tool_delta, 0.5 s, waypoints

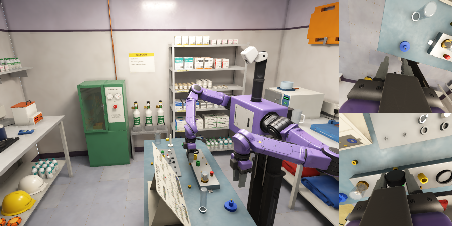R 123 692 1137, 0 100 0, -12 0 99, 49. L 308 590 770, 0 100 0, -23 0 97, 36. Base. Camera 792, 0 32 95, 100 1 0

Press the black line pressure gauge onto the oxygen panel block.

R445428507500500501490 L500500500500500500500 B500500500
